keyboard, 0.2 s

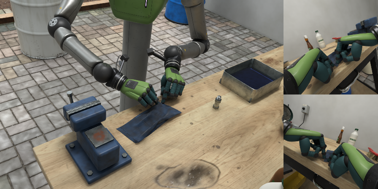R 106 608 733, 68 74 -4, 59 -57 -57, 0, tips 21 44 80, 17 48 125, 6 44 75, -10 41 66, -22 38 60. L 136 608 751, -24 77 -59, -21 55 81, 0, tips 21 -44 80, 17 -51 126, 6 -43 74, -10 -40 66, -23 -39 59. Camera 1518, 5 62 79, 100 -9 0

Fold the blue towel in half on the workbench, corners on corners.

L> a4 f1 w3 index 0 2 -1
